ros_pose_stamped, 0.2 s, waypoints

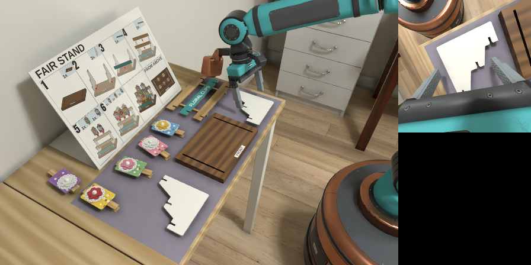R 573 263 40, -34 -1 -94, -2 100 0, 107. Base. Camera 99 1033 720, 48 -54 -69, -74 -67 0
pose: {position: {x: 0.5734, y: 0.2628, z: 0.0397}, orientation: {x: 0.011, y: -0.985, z: 0.004, w: 0.174}}
gripper: {position: 0.1070}
base: {forward: 0.0000, left: 0.0000, turn_left: 0.000}

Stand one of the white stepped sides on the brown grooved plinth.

pose: {position: {x: 0.5699, y: 0.2624, z: 0.0243}, orientation: {x: 0.011, y: -0.985, z: 0.003, w: 0.173}}
base: {forward: 0.0000, left: -0.0001, turn_left: 0.000}
